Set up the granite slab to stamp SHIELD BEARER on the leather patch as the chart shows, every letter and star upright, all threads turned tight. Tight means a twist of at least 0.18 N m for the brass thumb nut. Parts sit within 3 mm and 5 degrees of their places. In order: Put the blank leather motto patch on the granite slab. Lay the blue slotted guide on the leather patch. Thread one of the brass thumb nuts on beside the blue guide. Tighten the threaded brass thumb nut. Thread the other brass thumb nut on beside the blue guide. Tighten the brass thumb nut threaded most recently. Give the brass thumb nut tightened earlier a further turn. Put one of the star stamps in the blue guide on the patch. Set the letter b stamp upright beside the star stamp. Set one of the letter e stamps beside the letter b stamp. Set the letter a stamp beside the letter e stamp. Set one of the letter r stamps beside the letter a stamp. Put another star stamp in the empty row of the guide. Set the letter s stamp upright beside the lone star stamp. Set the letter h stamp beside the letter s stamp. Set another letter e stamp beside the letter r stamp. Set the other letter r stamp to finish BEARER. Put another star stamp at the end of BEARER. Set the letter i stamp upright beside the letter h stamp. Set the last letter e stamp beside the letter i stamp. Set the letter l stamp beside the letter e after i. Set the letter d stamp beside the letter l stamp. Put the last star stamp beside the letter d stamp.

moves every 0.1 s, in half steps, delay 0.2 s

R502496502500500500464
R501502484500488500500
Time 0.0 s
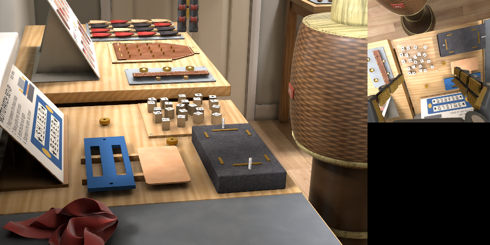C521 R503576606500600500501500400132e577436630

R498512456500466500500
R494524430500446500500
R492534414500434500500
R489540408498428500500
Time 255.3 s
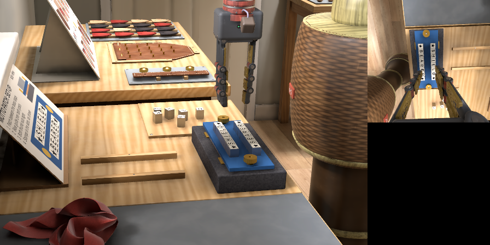C521 R529602558499600500402500482042e574449602

R500496504498500500540
R502496502500500500540
R504496500500500500537
hold
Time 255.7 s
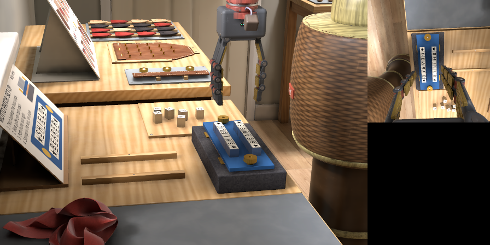C521 R530601557500600500402500482077e575448602

hold
hold
hold
hold
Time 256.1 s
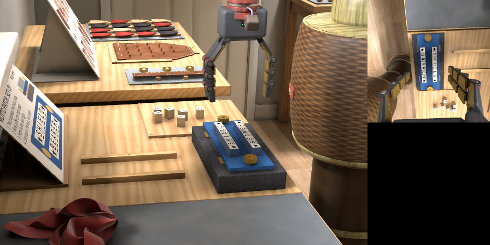C521 R530601556500600500402500482110e575448602

hold
hold
hold
hold
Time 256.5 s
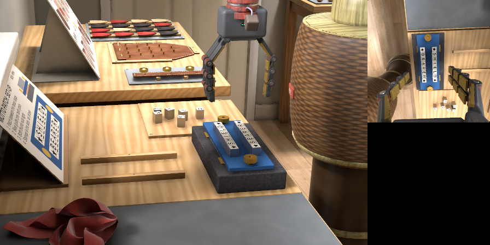C521 R530601556500600500402500482110e575448602

hold
hold
hold
hold
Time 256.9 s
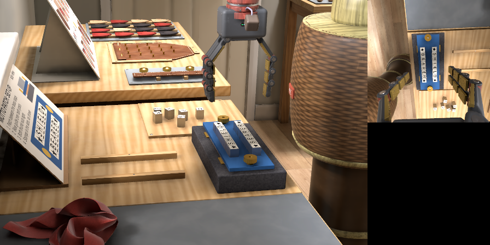C521 R530601556500600500402500482110e575448602

done
